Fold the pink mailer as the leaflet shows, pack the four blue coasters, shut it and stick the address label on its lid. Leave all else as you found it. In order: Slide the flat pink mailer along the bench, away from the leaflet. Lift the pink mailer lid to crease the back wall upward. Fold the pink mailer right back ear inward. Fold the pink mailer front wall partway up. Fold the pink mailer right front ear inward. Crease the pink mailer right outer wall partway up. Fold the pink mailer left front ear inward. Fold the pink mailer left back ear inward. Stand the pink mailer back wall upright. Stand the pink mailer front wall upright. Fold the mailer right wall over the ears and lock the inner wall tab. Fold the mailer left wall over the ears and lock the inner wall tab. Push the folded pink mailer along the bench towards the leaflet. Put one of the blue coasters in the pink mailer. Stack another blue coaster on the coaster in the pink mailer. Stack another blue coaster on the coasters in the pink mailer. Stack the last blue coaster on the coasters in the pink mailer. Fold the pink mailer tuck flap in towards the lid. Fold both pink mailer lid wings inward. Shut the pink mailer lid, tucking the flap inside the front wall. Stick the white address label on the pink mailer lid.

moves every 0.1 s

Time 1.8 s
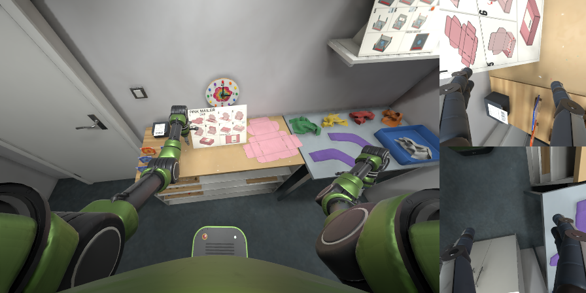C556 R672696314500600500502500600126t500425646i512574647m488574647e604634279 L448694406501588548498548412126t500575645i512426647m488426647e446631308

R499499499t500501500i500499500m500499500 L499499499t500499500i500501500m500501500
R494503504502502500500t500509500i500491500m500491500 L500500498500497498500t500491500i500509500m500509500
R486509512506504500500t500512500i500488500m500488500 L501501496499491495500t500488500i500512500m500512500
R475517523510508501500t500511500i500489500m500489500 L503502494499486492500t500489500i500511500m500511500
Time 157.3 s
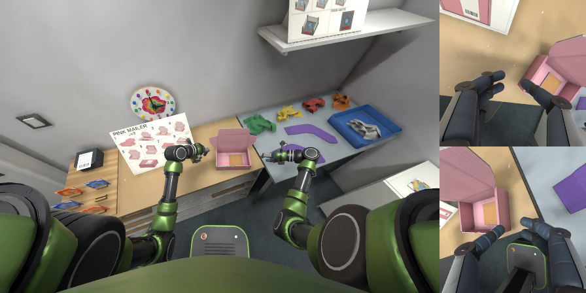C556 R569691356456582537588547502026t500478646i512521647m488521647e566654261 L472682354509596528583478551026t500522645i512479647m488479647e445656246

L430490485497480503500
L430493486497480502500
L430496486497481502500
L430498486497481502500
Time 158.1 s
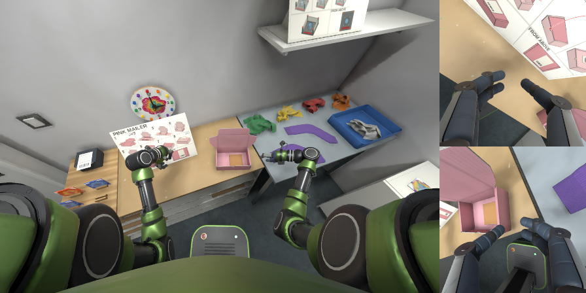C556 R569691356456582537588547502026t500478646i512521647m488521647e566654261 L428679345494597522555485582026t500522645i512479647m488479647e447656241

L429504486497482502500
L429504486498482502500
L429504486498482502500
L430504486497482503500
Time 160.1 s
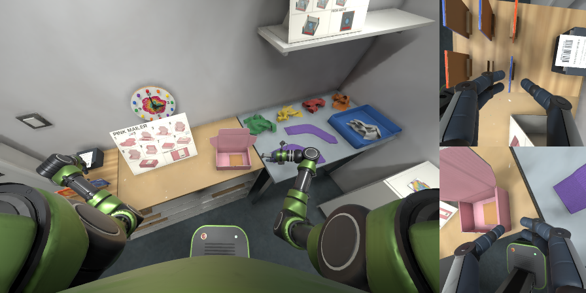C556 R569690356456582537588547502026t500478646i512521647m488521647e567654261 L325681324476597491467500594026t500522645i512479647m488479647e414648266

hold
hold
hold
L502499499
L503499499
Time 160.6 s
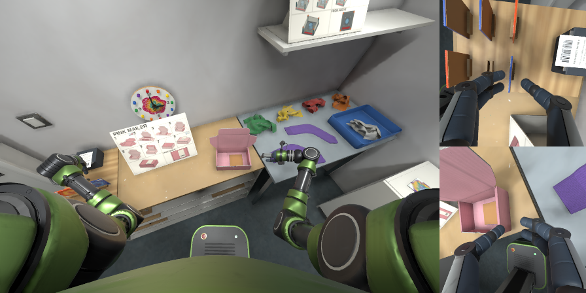C556 R569690356456582537588547502026t500478646i512521647m488521647e567654261 L325681324476597491467500594026t500522645i512479647m488479647e414648266

hold
hold
hold
hold
L504510499
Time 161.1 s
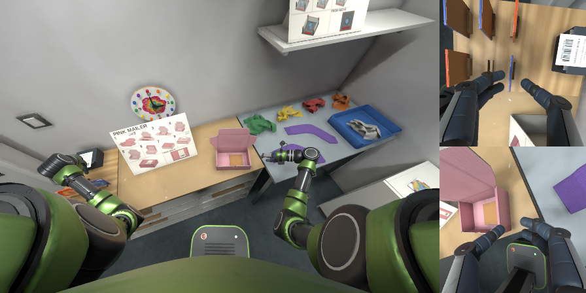C556 R569690356456582537588547502026t500478646i512521647m488521647e567654261 L325681324476597491467500594026t500522645i512479647m488479647e414648266

L507521499
L510532499
L509533499
L507532499
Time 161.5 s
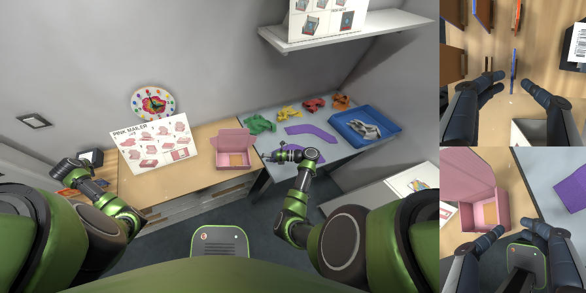C556 R569690356456582537588547502026t500478646i512521647m488521647e567654261 L328691324476597491467501594026t500522645i512479647m488479647e417650264

L504527499
L502518499
hold
hold
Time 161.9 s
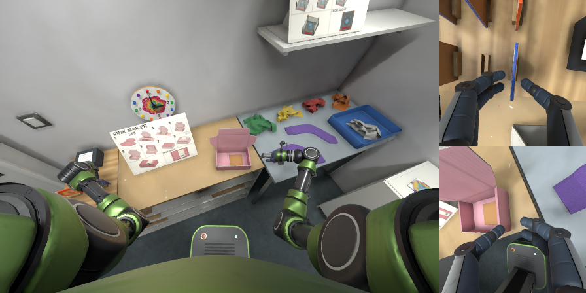C556 R569690356456582537588547502026t500478646i512521647m488521647e567654261 L329697324476597491467501594026t500522645i512479647m488479647e419650263

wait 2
Lt500495500i500505500m500505500
hold
Lt500495500i500506500m500505500
Lt500495500i500506500m500505500
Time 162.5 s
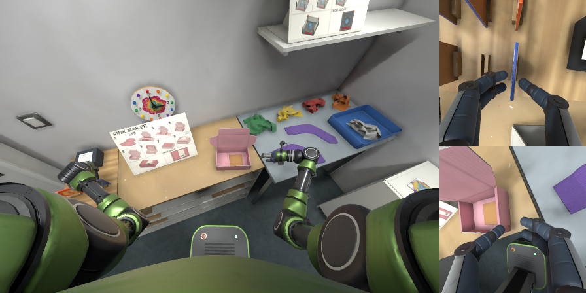C556 R569690356456582537588547502026t500478646i512521647m488521647e567654261 L329697324476597491467500594018t500518645i512483647m488483647e419650263

Lt500495500i500506500m500505500
Lt500495500i500506500m500505500
Lt500495500i500506500m500505500
Lt500495500i500506500m500505500
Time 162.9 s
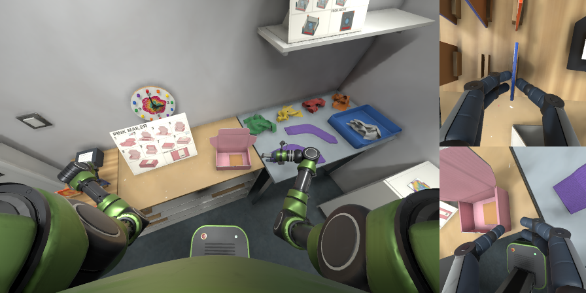C556 R569690356456582537588547502026t500478646i512521647m488521647e567654261 L329697324476597491467500594007t500513645i512489647m488488647e419650263

Lt500495500i500506500m500505500
Lt500501500i500501499m500506500
Lt500496498i500505498m500503499
Lt500490495i500509496m500507497
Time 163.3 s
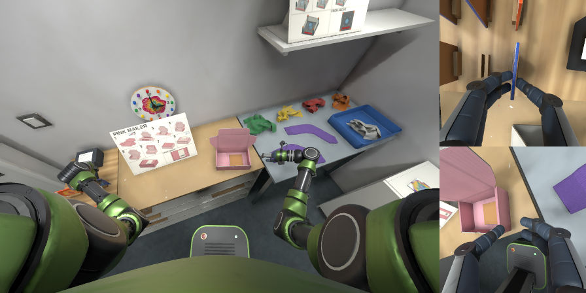C556 R569690356456582537588547502026t500478646i512521647m488521647e567654261 L329697324476597491467500594003t500512646i512492647m488492647e419650263

Lt500483492i500512495m500510495
Lt500483492i500513494m500511494
hold
Li500514494
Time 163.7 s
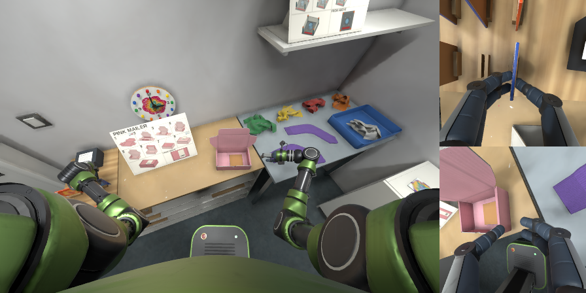C556 R569690356456582537588547502026t500478646i512521647m488521647e567654261 L329697324476597491467501594001t500510645i512492647m488492646e419650263

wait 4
L501485499
L503473500501501500500
L518467503502504499500
L536471506503509498500
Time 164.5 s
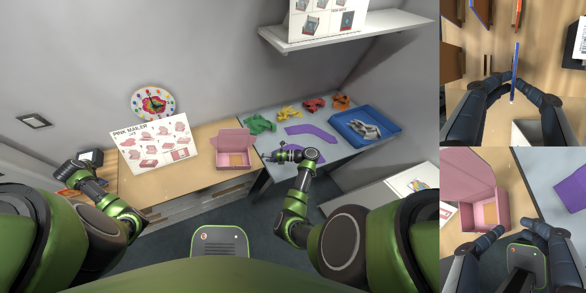C556 R569690356456582537588547502026t500478646i512521647m488521647e567654261 L329692324476597492468500595001t500510645i512492647m488492646e419650263

L554481510504513497500
L563488512505516496500
L567493513505517495500
L568494513506517495500
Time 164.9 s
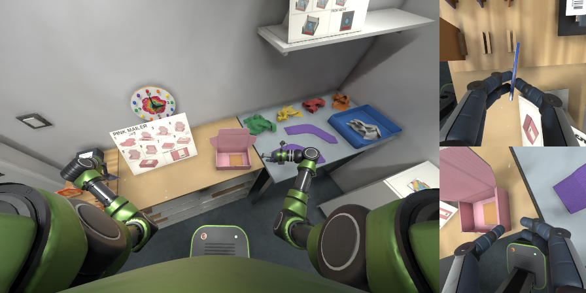C556 R569690356456582537588547502026t500478646i512521647m488521647e567654261 L349686329479598501484496599001t500510645i512492647m488492646e429654258

L568494513506517495500
L568493513507517495500
L568492513508517494500
L568491513508517494500
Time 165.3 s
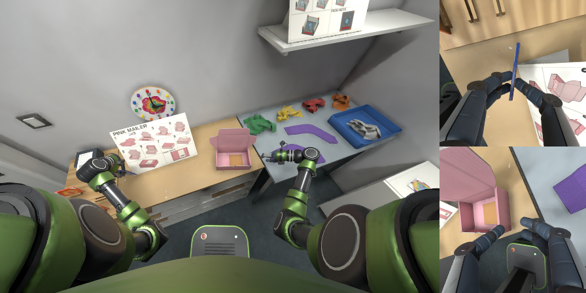C556 R569691356456582537588547502026t500478646i512521647m488521647e567654261 L372684333485598512503489599001t500510645i512492647m488492646e439656252

L568491513508517494500
L567491514508517494500
L567491514509517494500
L567491513509517493500
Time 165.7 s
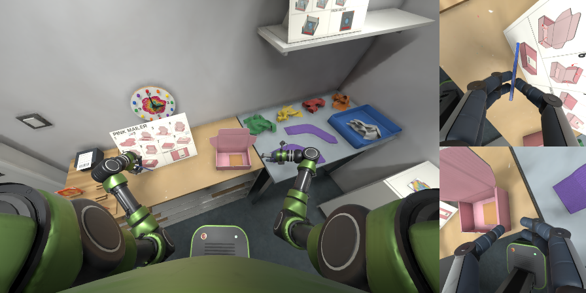C556 R569691356456582537588547502026t500478646i512521647m488521647e567654261 L392681338493598521519481596000t500510645i512492647m488492646e445656245

L567491513509517493500
L567492513509517493500
L567493513509517493500
L567494513509517493500
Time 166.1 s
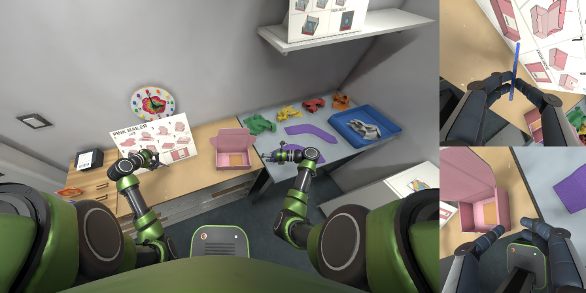C556 R569691356456582537588547502026t500478646i512521647m488521647e567654261 L417678343507595532538468587000t500510645i512492647m488492646e449656239

L567494513509518493500
L567495513509518493500
L567497513510518493500
L567498513510518493500
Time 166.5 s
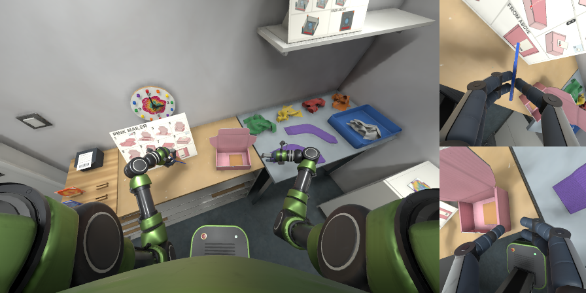C556 R569691356456582537588547502026t500478646i512521647m488521647e566654261 L440677348521590538551457574000t500510645i512492647m488492646e449656236

L567500513509518493500
L567502513509518493500
L567504513509518494500
L567506513509519494500
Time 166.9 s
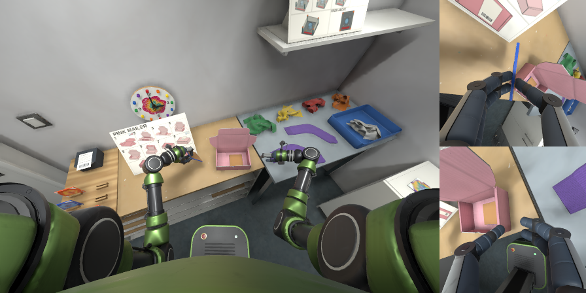C556 R569691356456582537588547502026t500478646i512521647m488521647e566654261 L463677352535584541562446558000t500510645i512492647m488492646e447656236

L567508512509519494500
L567510512508519494500
L566513512508519494500
L566515512508519495500
